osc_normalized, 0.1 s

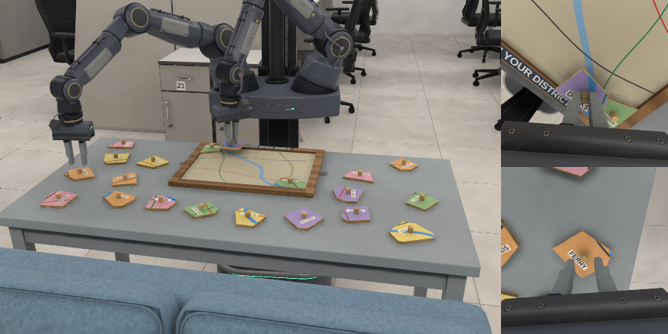R 532 -557 830, 0 0 -100, 2 -100 0, 29. L 325 -120 829, 0 0 -100, 54 -84 0, 12. Base. Camera 1919 154 1450, -91 -12 -41, -13 99 -2

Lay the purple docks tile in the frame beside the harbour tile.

[-0.001, 0.001, -0.026, 0.000, 0.000, 0.000, 0.47, 0.004, 0.002, -0.017, 0.000, 0.000, 0.000, 0.69, 0.000, 0.000, 0.000]
